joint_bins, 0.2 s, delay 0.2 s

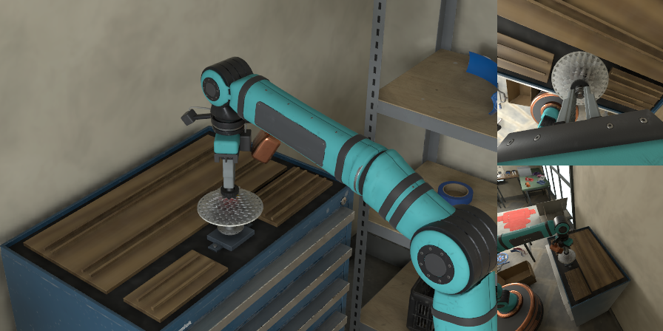R joints 30 9 74 0 97 139, 645 -343 150, 1 0 -100, 18 -98 0, 16. Camera 216 1048 1073, 23 -82 -52, -96 -26 -1

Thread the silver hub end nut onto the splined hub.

128 129 127 127 130 133 0
